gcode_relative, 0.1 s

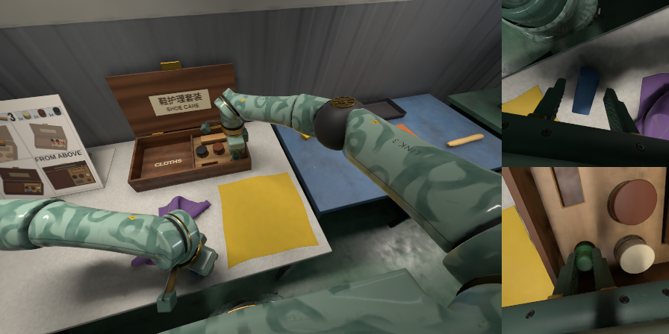R 590 -53 843, 0 1 -100, 100 4 0, 20. L 267 93 829, 1 0 -100, 55 84 1, 54. Base. Head -12 52. Camera 146 -15 1348, 60 -13 -79, -21 -98 0

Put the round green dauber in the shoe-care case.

T1 G91 G1 X0.0 Y0.0 Z0.0 A-0.2 B0.0 C0.0 S0.0
T2 G91 G1 X0.1 Y0.3 Z-0.6
